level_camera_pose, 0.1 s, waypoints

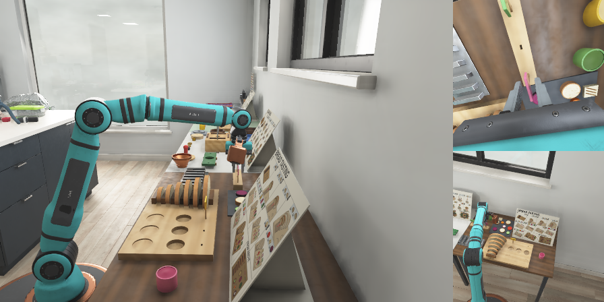R 54 436 1240, 0 100 0, 100 0 -2, 26. Base. Camera 520, 0 27 96, 100 -1 0
R514609560500600500600500498026 B500500500

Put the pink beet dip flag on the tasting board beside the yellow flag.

R514609560500600500600500498000 B500501500
